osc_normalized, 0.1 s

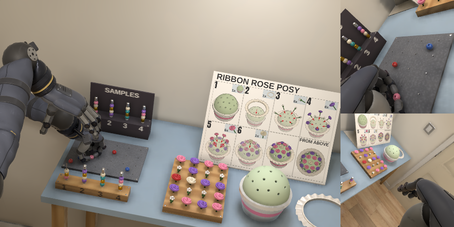R 501 -127 362, 0 0 -100, 100 0 0, 96, tips 15 -12 123, 21 106 124, 4 106 125, -13 107 122, -28 104 102. L 585 201 4, 0 0 -100, -83 -55 0, 3, tips 18 -33 106, 18 -59 108, 7 -43 74, -10 -40 66, -21 -39 59. Camera 459 -1225 1162, 21 81 -56, 98 -17 11

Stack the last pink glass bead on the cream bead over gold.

[0.000, 0.000, 0.000, 0.000, 0.000, 0.000, -1.00, 0.000, 0.000, 0.000, 0.000, 0.000, 0.000, 0.000, 0.000, 0.000, 0.000, 0.000, 0.000, 0.000, 0.000, 0.000, -0.001, -0.002, 0.003, 0.000, 0.000, 0.000, 0.99, -0.001, -0.009, -0.001, -0.002, 0.010, -0.006, 0.000, 0.000, 0.000, 0.000, 0.000, 0.000, 0.000, 0.000, 0.000]
